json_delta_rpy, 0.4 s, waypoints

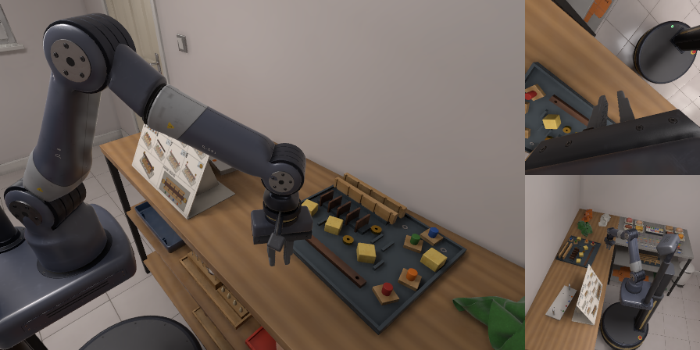R 369 -395 149, 0 1 -100, -82 57 1, 20. Base. Camera 64 -682 649, 55 61 -57, 74 -67 0

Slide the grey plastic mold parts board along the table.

{"arm": {"position": {"x": 127.5, "y": 3.7, "z": -92.6}, "rotation": {"roll": -0.5, "pitch": -0.4, "yaw": 28.4}}}
